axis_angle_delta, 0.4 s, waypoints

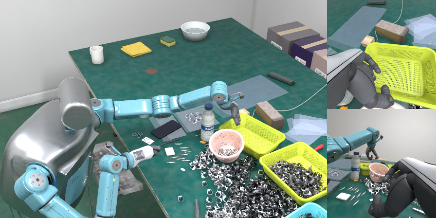R 459 123 162, 0 71 -71, 82 40 40, 21, tips 17 22 107, 17 72 108, 6 43 74. L 758 482 140, 49 -23 -84, 13 -94 33, 20, tips 16 -22 106, 17 -72 108, 6 -43 74. Camera 980 -1091 1311, -29 77 -57, 94 34 -1

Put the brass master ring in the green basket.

done
